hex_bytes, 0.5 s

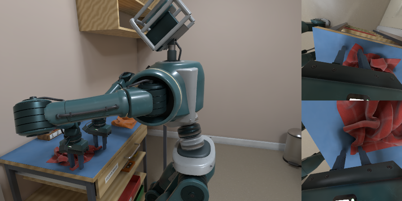R -273 486 865, -5 100 2, -96 -5 29, 37. L -335 489 706, -2 100 1, -96 -2 28, 35. Base. Camera 1303, -1 27 96, 100 2 0

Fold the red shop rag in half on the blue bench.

80080183D800800800A907FF80281D7F67FE7E3AE3800800800
